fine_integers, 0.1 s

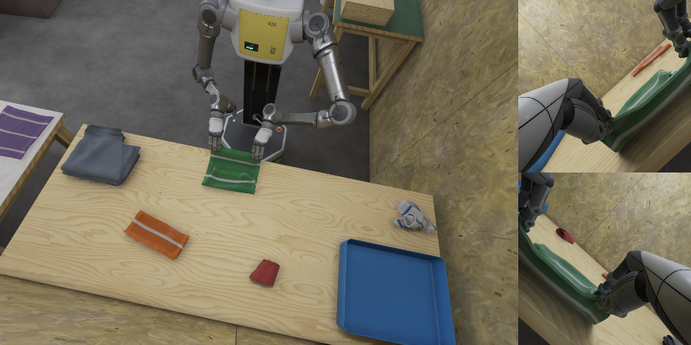R 558 -127 78, 56 0 -83, 81 16 56, 0, tips 17 41 135, 25 54 136, 6 55 137, -11 51 132. L 561 75 77, 56 -1 -83, -82 19 -55, 0, tips 17 -44 134, 26 -56 136, 5 -54 137, -11 -51 131. Base. Camera 1150 116 1150, -43 -1 -90, -18 98 8
55842,-12707,7815,17075,20058,5256,0,1694,4115,13468,2536,5419,13575,642,5523,13677,-1123,5132,13151,56053,7455,7668,-16844,20366,-5182,0,1740,-4362,13408,2556,-5590,13617,510,-5443,13656,-1139,-5090,13142,0,0,0

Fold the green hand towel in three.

58311,-12759,9200,17872,20994,4194,0,2386,8770,10775,1803,2751,12185,507,3797,12699,-1124,5083,13148,58522,7404,9148,-17632,21313,-4128,0,2314,-8724,10845,1820,-2823,12136,512,-3823,12639,-1140,-5087,13143,4,22,2
